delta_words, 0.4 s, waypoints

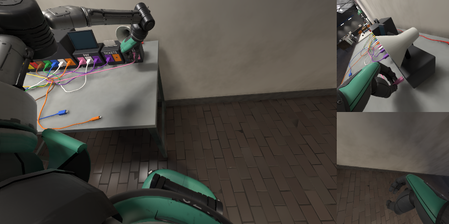R 470 25 69, -1 100 1, 59 0 81, 24, tips 15 27 124, 24 66 125, 6 66 125, -10 40 66, -21 39 59. L -205 335 559, -3 99 14, 99 5 -11, 3, tips 14 -40 124, 23 -60 125, 8 -55 125, -10 -41 59, -21 -39 53. Base. Head 21 46. Camera 385, -6 84 54, 100 8 0

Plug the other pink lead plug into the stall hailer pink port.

R away 1 open 1t500500500i500500500m500501500r500500500l500500500 L right 1 away 12 tipaway 0 close 3t506468483i497515494m497517491r500500499l500499499 B500500500 E500500
